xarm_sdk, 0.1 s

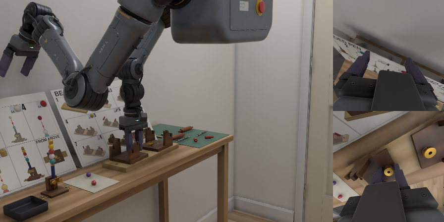R 369 -12 47, 0 0 -100, -23 -97 0, 31. L 614 291 344, 48 21 -85, 26 -96 -8, 94. Base. Camera -584 1007 464, 61 -77 -20, -79 -61 -2
right.set_servo_cartesian([369.4, -12.0, 47.1, 180.0, 0.1, -13.1])
right.set_gripper_position(284)
left.set_servo_cartesian([614.3, 291.4, 344.2, -174.3, -31.0, 12.4])
left.set_gripper_position(850)
base.move(0.0, 0.0, 0.0)

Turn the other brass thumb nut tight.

right.set_servo_cartesian([369.5, -12.0, 47.1, 180.0, 0.1, -13.2])
right.set_gripper_position(4)
base.move(0.1, 0.0, 0.0)
